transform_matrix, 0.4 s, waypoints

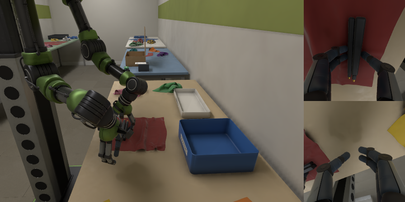R 349 -399 73, 0 0 -100, -39 -92 -1, 20, tips 0 -19 146, 12 18 147, -12 18 147. L 361 -136 18, 0 0 -100, -100 5 0, 31, tips 0 24 145, 12 -24 146, -12 -24 147. Base. Camera 455 -946 524, 5 91 -40, 100 -5 0
right matrix: 0.920 -0.393 0.005 0.349 -0.393 -0.920 0.003 -0.399 0.003 -0.005 -1.000 0.073; gripper: 0.020; thumb: 0.000 -0.019 0.146; index: 0.012 0.018 0.147; middle: -0.012 0.018 0.147
left matrix: -0.050 -0.999 -0.003 0.361 -0.999 0.050 0.004 -0.136 -0.004 0.003 -1.000 0.018; gripper: 0.031; thumb: 0.000 0.024 0.145; index: 0.012 -0.024 0.146; middle: -0.012 -0.024 0.147
base: 0.000 0.000 0.000

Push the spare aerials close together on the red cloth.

right thumb: 0.000 -0.019 0.145; middle: -0.012 0.019 0.146
left matrix: -0.050 -0.999 -0.003 0.364 -0.999 0.050 0.004 -0.136 -0.004 0.003 -1.000 0.019; gripper: 0.009; thumb: 0.000 -0.003 0.133; index: 0.012 -0.003 0.139; middle: -0.012 -0.002 0.139
